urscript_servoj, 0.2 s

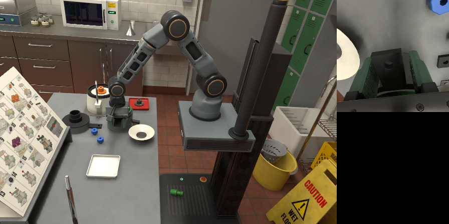R joints -10 32 113 0 35 100, 473 73 887, -1 0 -100, 100 1 -1, 47. Torso joints 521. Base. Camera 356 991 1555, -10 -84 -54, -99 6 9
servoj([-0.1759, 0.5664, 1.9653, 0.0005, 0.6194, 1.7404])
rq_move(128)
set_torso([0.521])
set_base([0.000, 0.000, 0.0000])

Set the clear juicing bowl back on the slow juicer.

servoj([-0.1742, 0.5723, 1.9628, 0.0006, 0.6159, 1.7389])
rq_move(237)
set_base([0.000, 0.000, 0.0002])
